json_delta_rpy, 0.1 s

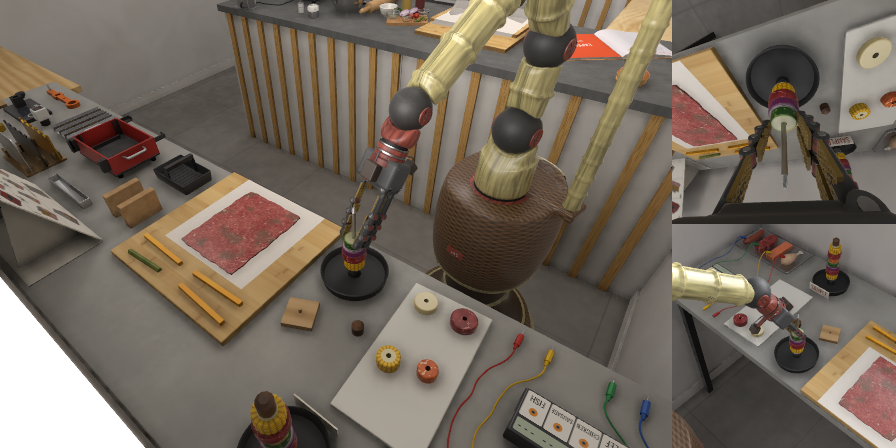R 616 5 141, 51 0 -86, -1 100 0, 42. Base. Camera 1024 493 759, -43 -59 -68, -78 62 -4

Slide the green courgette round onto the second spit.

{"arm": {"position": {"x": 0.4, "y": -0.1, "z": -1.2}, "grip": 0.40}}
